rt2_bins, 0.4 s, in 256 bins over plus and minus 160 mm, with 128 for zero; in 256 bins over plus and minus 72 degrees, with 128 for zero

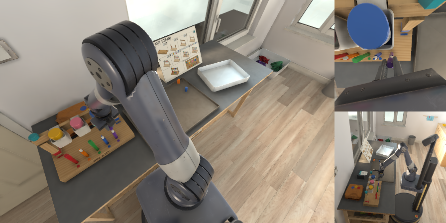R 467 168 165, 16 7 -98, 39 -92 0, 18. Base. Camera 4 116 784, 51 -31 -80, -52 -86 0

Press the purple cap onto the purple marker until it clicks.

0 129 128 120 128 128 128 234 128 128 128
